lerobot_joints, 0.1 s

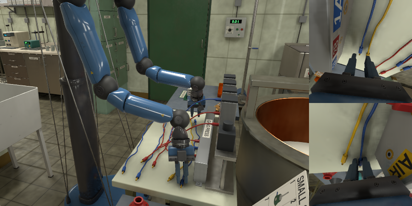R joints 0 11 68 -22 -71 79, 531 -292 17, 16 -35 -92, 95 29 6, 17. L joints -10 13 74 -21 -93 115, 495 221 56, -5 37 -93, -97 -24 -5, 27. Torso joints 801. Base. Camera 646 -945 584, -30 88 -37, 95 32 0
{"right_j1.pos": -0.2, "right_j2.pos": 11.5, "right_j3.pos": 68.3, "right_j4.pos": -21.5, "right_j5.pos": -71.3, "right_j6.pos": 79.2, "right_grip.pos": 18, "left_j1.pos": -10.4, "left_j2.pos": 12.9, "left_j3.pos": 73.7, "left_j4.pos": -21.2, "left_j5.pos": -93.3, "left_j6.pos": 114.6, "left_grip.pos": 29, "t1.pos": 800.8, "forward.pos": 0.0, "left.pos": 0.0, "turn_left.pos": 0.0}

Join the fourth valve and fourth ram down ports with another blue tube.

{"right_j1.pos": -0.2, "right_j2.pos": 11.6, "right_j3.pos": 68.0, "right_j4.pos": -21.4, "right_j5.pos": -71.3, "right_j6.pos": 79.2, "right_grip.pos": 18, "left_j1.pos": -10.7, "left_j2.pos": 13.4, "left_j3.pos": 73.1, "left_j4.pos": -21.3, "left_j5.pos": -93.0, "left_j6.pos": 114.9, "left_grip.pos": 29, "t1.pos": 800.8, "forward.pos": -0.1, "left.pos": 0.0, "turn_left.pos": 0.0}
